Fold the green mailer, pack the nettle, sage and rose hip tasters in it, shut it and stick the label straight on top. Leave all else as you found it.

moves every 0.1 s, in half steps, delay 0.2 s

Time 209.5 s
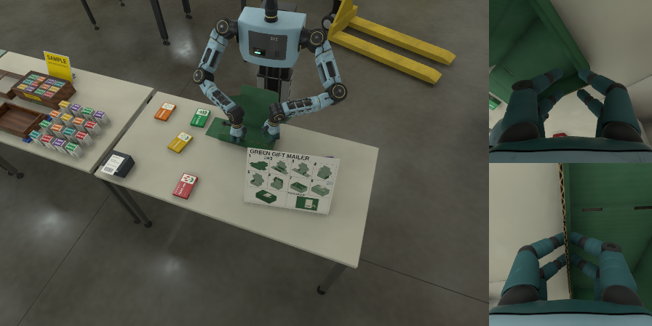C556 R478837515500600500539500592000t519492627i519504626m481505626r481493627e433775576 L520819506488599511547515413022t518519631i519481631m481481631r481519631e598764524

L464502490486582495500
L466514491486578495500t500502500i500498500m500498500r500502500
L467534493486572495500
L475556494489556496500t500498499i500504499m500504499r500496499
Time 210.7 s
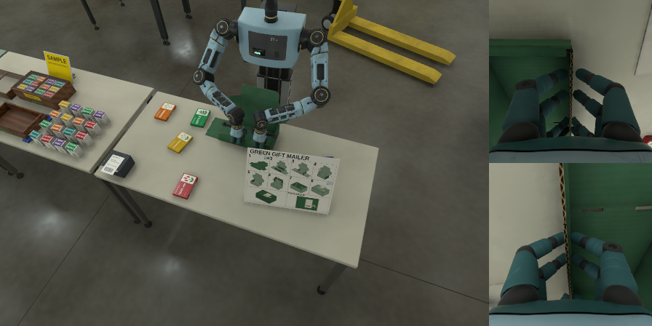C556 R478839515500600500539499592002t519489627i519507627m481508627r481490628e434775576 L509835502500600501463501407013t518516631i519487630m481487630r481513630e581765521

R479394509499500498500t500475503i500527503m500526503r500475503 Lt500498502i500501502m500501502r500499502
R452414516498498494500t500472501i500530502m500530502r500470502 L501502502t500497501i500503501m500503501r500497501
R423446524497496490500 L501508502t500495500i500504500m500504500r500496500
R404488533496494485500 L512508496t500494500i500505500m500505500r500495500
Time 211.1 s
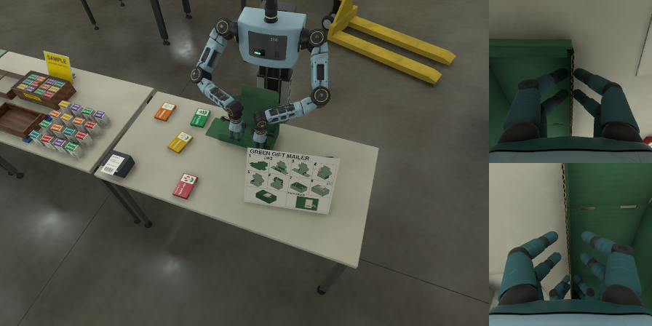C556 R477825515501600500540500592041t518470631i519527631m481527631r481473631e430772576 L509835502500600500463500407007t518512631i519489631m481490631r481511631e581765521

R402524537496496485500t500496500i500506499 L534502482t500497499i500503499m500503499r500497499
R418558535496496488500 L555496470t500490494i500516491m500517491r500483491
R442584529496498491500 L569498462t500482489i500529481m500529481r500471481
R466580521498500494500 L571502461t500478486i500534475m500533475r500466475
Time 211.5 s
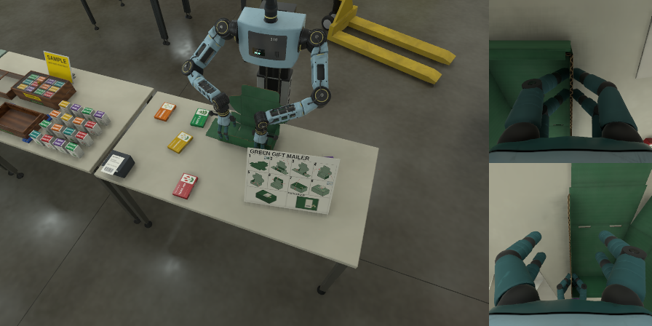C556 R462821520508600497537500593083t518450631i519549632m481549631r481451632e418768587 L510836501500600500463500407000t518508632i519492631m481492632r481508632e583765521

R483552513m500501500 L569510462
L555512470m500532476
L532508483
L515508493
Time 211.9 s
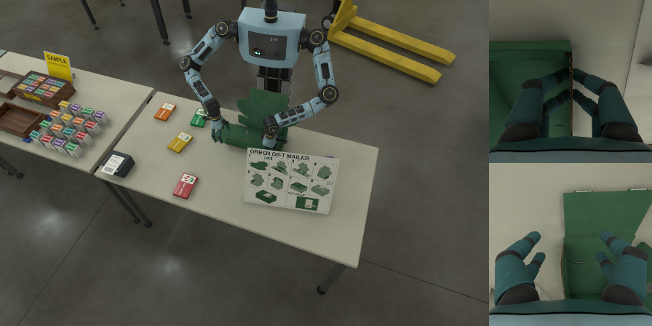C556 R454834524513599496537499593085t518449631i519550631m481550631r481450631e415769595 L522837494500600500463500407000t518506630i519494630m481494630r481507630e591763522

hold
hold
hold
hold
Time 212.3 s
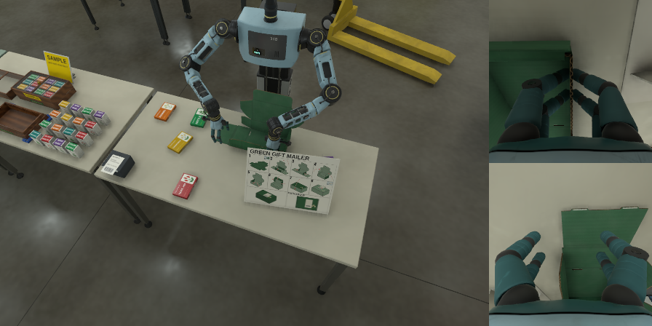C556 R454834524513599495537499593085t518449631i519550631m481550631r481450631e415769595 L525837492500600500463500407000t518506630i519494630m481494630r481507630e594763522

R504498499 L506508501
R506498498
hold
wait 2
R507538502498498497500 L506510501t500480488
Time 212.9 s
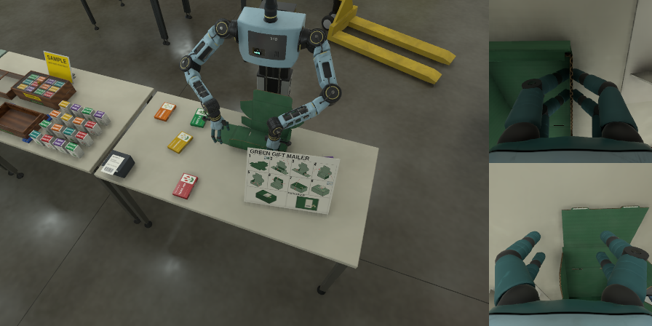C556 R454834524513599495537499593085t518449631i519550631m481550631r481450631e415769595 L525837492500600500463500407000t518506630i519494630m481494630r481507630e594763522

R515570503497496492500 L503514500
R542564496 L503516500
R566534485 L503518500
R583510490499500498500
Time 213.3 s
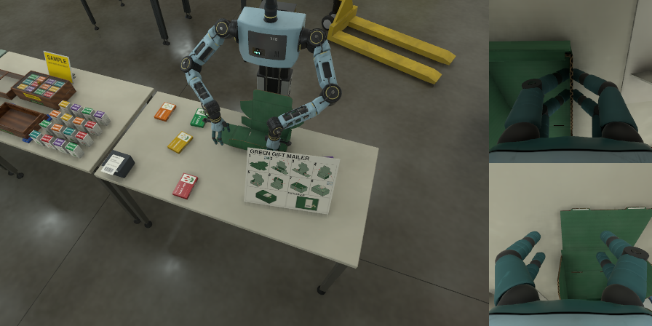C556 R455840524515599495536499593085t518449631i519550631m481550631r481450631e416771595 L525837492500600500463500407000t518506630i519494630m481494630r481507630e594763522

R584502504498500497500
R571498536497500492500
R559498558496500491500
R560498552496500488500
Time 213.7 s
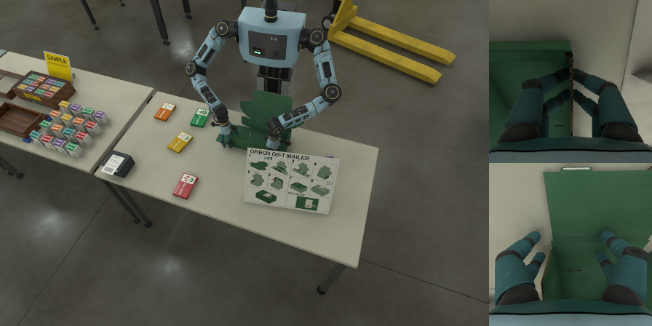C556 R468844523517598494535499594085t518449631i519550631m481550631r481450631e422776592 L525837492500600500463500407000t518506630i519494630m481494630r481507630e593763522

R572500528495498486500
R583500497496498485500
R591498473496500485500
R592498462496500488500
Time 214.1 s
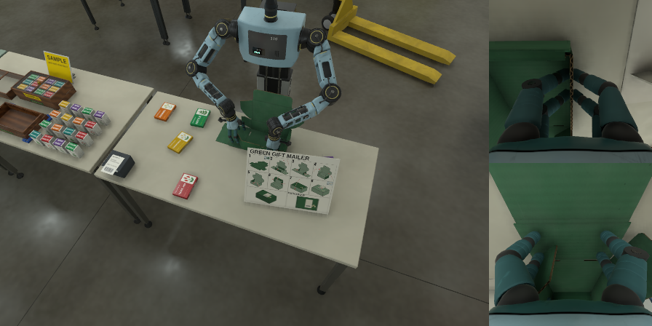C556 R479843531523597491535500594085t518449631i519550631m481550631r481448631e422778597 L525837492500600500464500407000t518506630i519494630m481494630r481507630e593763522

R585500460497500490500r500500499
R560500469t500501500
R525500486499498496500
R473500508498498497500r500498500
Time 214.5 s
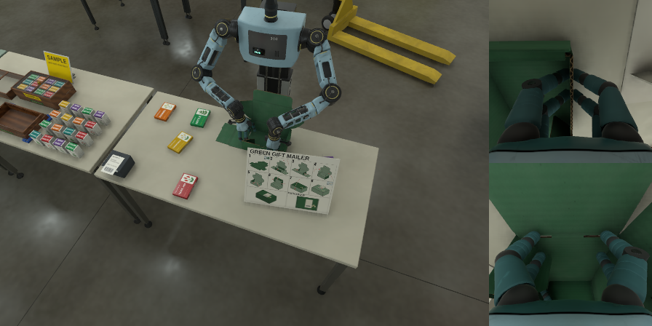C556 R494843526530595489535500594086t519449631i519550631m481550631r481451631e430782591 L525837492500600500464500407000t518506630i519494630m481494630r481507630e593763522

R431500525498500494500
R404500536498500494500
R396498539498500494500r500498500
R396496539499500496500
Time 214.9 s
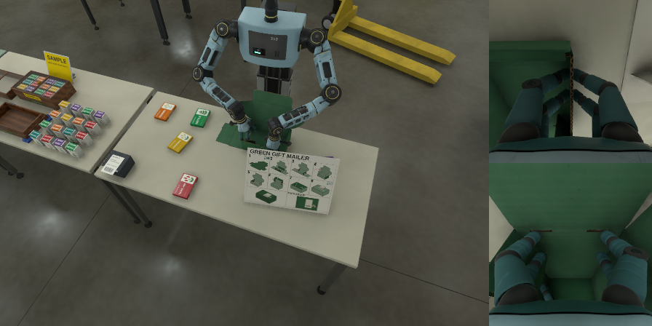C556 R493843526533594488535500594085t519449631i519550631m481550631r481450631e428781592 L525837492500600500463500407000t518506630i519494630m481494630r481507630e593763522

R398490541499500496500r500499500e441456568
R402486547500500493500r500501500
R414482556498500491500r500501500
R443480574497500490500
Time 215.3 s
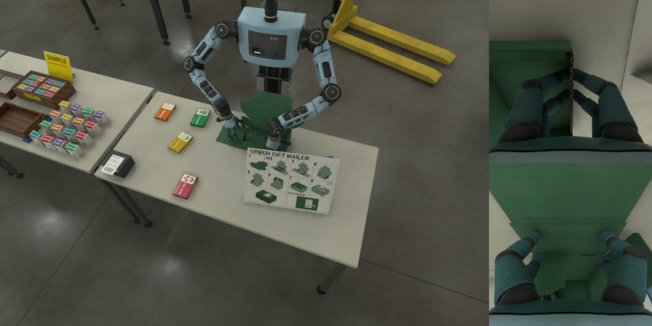C556 R475842533536592486535500594085t519449631i519550631m481550631r481449631e416774604 L525837492500600500464500407000t518506630i519494630m481494630r481507630e593763522

R473480586497500490500
R494486568
R501492534
hold
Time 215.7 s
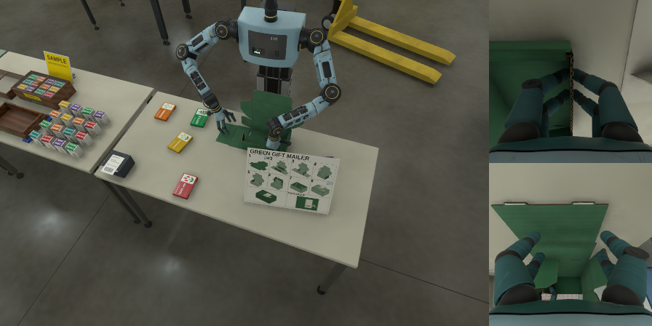C556 R463838546541590484535500594085t519449631i519550631m481550631r481449631e408763618 L525837492500600500464500407000t518506630i519494630m481494630r481507630e593763522

hold
hold
hold
hold
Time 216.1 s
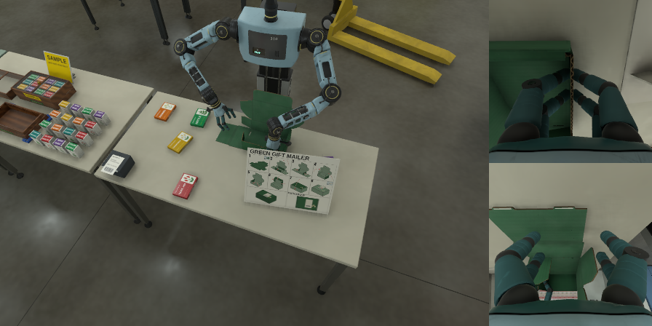C556 R463837550542589484535500594085t519449631i519550631m481550631r481450631e406760621 L525837492500600500464500407000t518506630i519494630m481494630r481507630e593763522

R499502498
hold
hold
hold
R526500518499500498500
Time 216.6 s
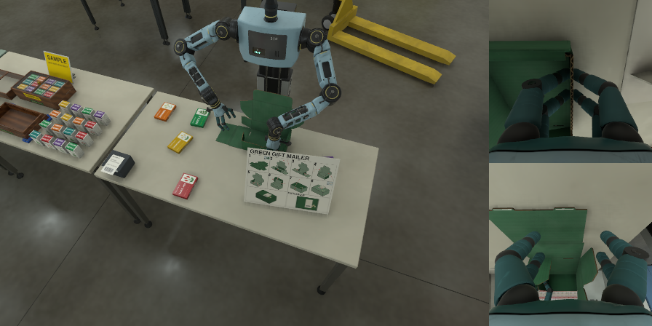C556 R463838550543589484535500594085t519449631i519550631m481550631r481450631e406760620 L525837492500600500464500407000t518506630i519494630m481494630r481507630e593763522

R551500534499500496500
R575500523
R582498495
R574500466501500502500
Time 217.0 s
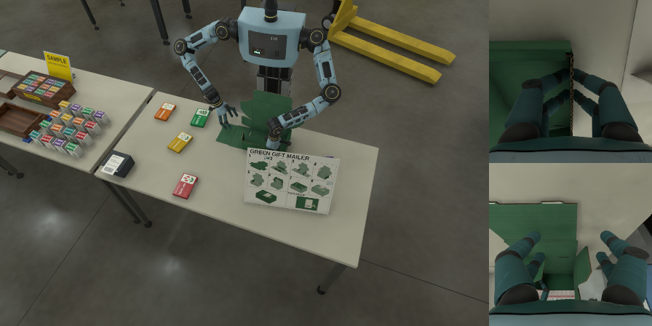C556 R468838553544588484535500594085t519449631i519550631m481550631r481450631e406760622 L525837492500600500464500407000t518506630i519494630m481494630r481507630e593763522

R556500445
R524500429501500504500
R498500418502500506500
R480500412502500509500
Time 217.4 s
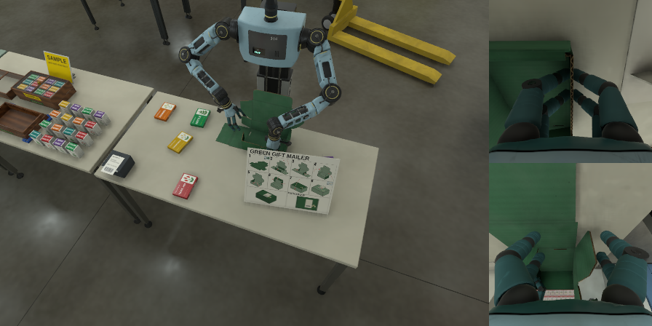C556 R480838546543589485535499594085t519449631i519550631m481550631r481450631e413771614 L525837492500600500464500407000t518506630i519494630m481494630r481507630e593763522

R480502412502500509500
R504510426m500499500
R533518447501500504500t500501500i500498500r500502500
R559522472t500505500i500492501m500491501r500508501
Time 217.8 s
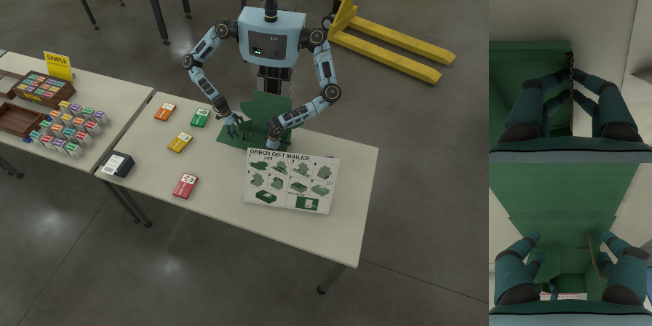C556 R477838533540591486534499594085t519449631i519551631m481554631r481450631e416774606 L525837492500600500464500407000t518506630i519494630m481494630r481507630e593763522

R573522490t500510501i500485501m500485502r500515501
R580518492t500499500i500501500m500498500r500499500
R582512485t500495500i500507500m500503500r500493500
R581506478i500509499m500508499r500489499
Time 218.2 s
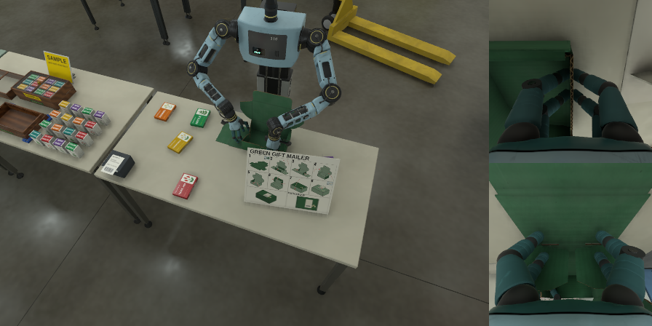C556 R486842528539591487534499594070t519456632i519542632m481545632r481458632e423779598 L525837492500600500464500407000t518506630i519494630m481494630r481507630e593763522

R579506478t500497500m500507499r500491499
R555504483m500506499r500493499
R530504492r500495499
Rt500501500
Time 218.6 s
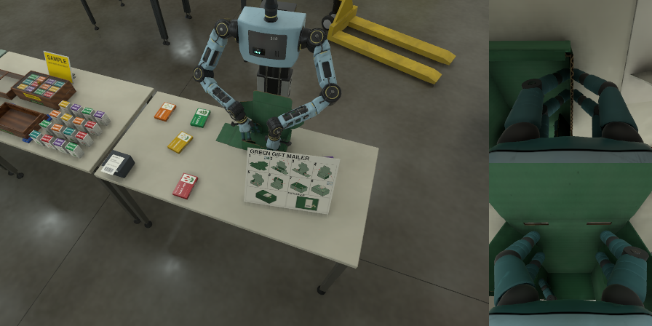C556 R500843524538591486535500594086t519448631i519551631m481550631r481449631e431783592 L526837492500600500464500407000t518506630i519494630m481494630r481507630e593763522

R497504502i500498501m500500499r500499500
R457504510t500505501i500492501m500492501r500508501
R415502520t500509501i500487501m500486501r500514501
R383502532502502499500t500509501i500487501m500486501r500514501
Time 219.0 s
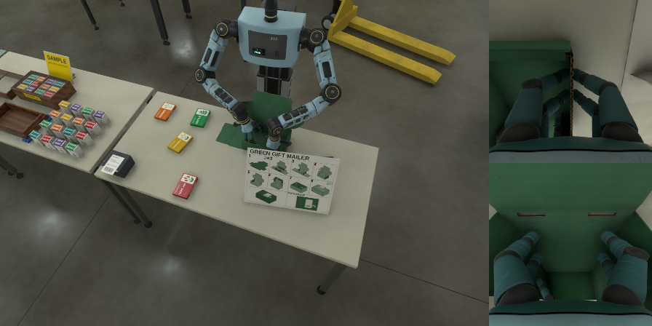C556 R501843524538591486534500594087t519448631i519551631m481552631r481447631e433783590 L526837492500600500464500407000t518506630i519494630m481494630r481507630e593763522

R374500539502508496500t500505500i500494500m500494500r500507500
R376490539507524487500t500494499i500510499m500510499r500491499
R384478536513544477500t501491499i500513499
R399466529520558470500i500509499r500491499
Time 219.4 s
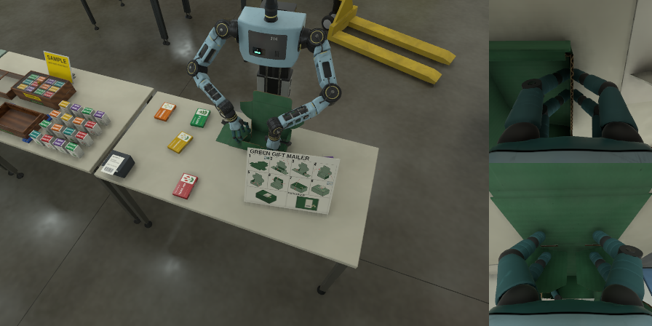C556 R482842529539591485537499593068t518456632i519540632m481539632r481460632e422779599 L526837492500600500464500407000t518506630i519494630m481494630r481507630e593763522

R411462525522566466500t500504500i500496500m500496500r500504500
R420460521522570463500t500505500i500495500m500495500r500505500
R425464517522570460500t500505500i500495500m500495500r500505500
R433472514523568457500t500505500i500495500m500495500r500504500
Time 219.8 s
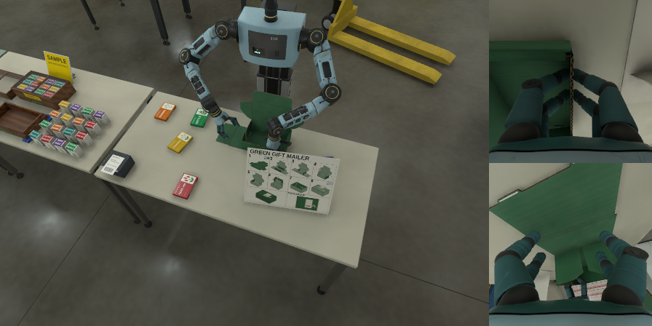C556 R465837534549584479565480573080t519451631i519548631m481547631r481453631e412770612 L526837492500600500464500407000t518506630i519494630m481494630r481507630e593763522

R437484510523566455500t500505500i500495500m500495500r500505500
R444498505524564452500t500505500i500495500m500495500r500505500
R448508502524562449500t500505500i500495500m500495500r500505500
R454516500523560447500t500505500i500495500m500495500r500505500
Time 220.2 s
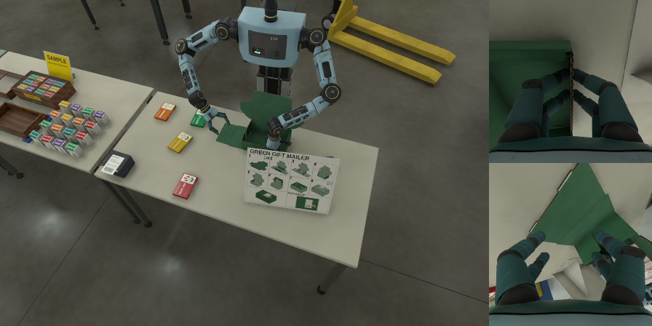C556 R453832537559574467580453538069t519457631i519542631m481541631r481458631e407762622 L526837492500600500464500407000t518506630i519494630m481494630r481507630e593763522

R459520499523558447500t500505500i500495500m500495500r500505500
R462522499524558446500t500505500i500495500m500495500r500505500
R463524498523558445500t500505500i500495500m500495500r500505500
R463524498521558446500t500505500i500495500m500495500r500505500
